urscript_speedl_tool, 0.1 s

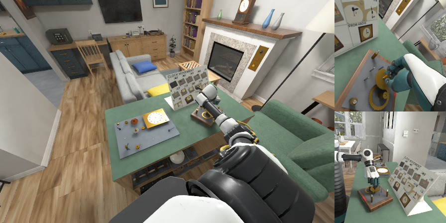R 326 594 633, 2 100 1, 74 -2 67, 4, tips 15 37 124, 24 58 125, 5 54 124, -10 43 56, -22 42 51. Base. Head -35 46. Camera 698, 0 72 69, 100 0 0

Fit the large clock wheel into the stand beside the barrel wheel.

speedl(in_tool([0.000, 0.000, 0.023, 0.00, 0.00, 0.00]), a=5)
rq_move(255)
set_thumb([0.000, 0.000, 0.000])
set_index([0.000, 0.000, 0.000])
set_middle([0.000, 0.000, 0.000])
set_ring([0.000, 0.000, 0.000])
set_little([0.000, 0.000, 0.000])
set_base([0.000, 0.000, 0.00])
set_head([0.00, 0.00])
